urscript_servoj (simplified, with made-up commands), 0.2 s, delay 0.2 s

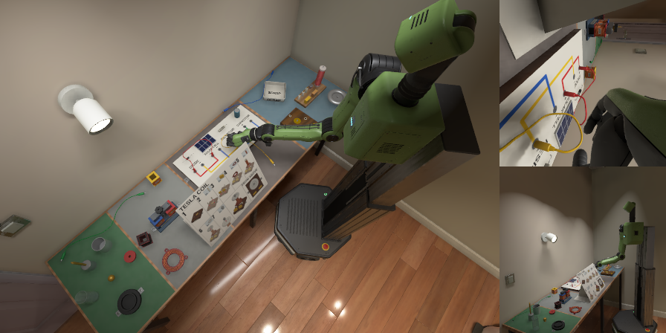R joints 2 0 77 -15 -68, 573 -199 105, 63 -56 -54, 67 74 1, 14, tips 18 26 106, 17 67 108, 7 43 74, -10 41 66. Torso joints 843. Base. Camera 398 506 1238, 5 -43 -90, -99 -13 1
servoj([0.0419, 0.0056, 1.3467, -0.2574, -1.1930])
rq_move(218)
set_thumb([0.018, 0.026, 0.106])
set_index([0.017, 0.067, 0.108])
set_middle([0.007, 0.043, 0.074])
set_ring([-0.010, 0.041, 0.066])
set_torso([0.843])
set_base([0.000, 0.000, 0.0000])

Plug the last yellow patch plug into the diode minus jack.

servoj([0.0335, 0.0035, 1.3688, -0.2700, -1.1943])
set_thumb([0.017, 0.027, 0.107])
set_index([0.017, 0.068, 0.107])
set_base([0.000, 0.000, 0.0003])
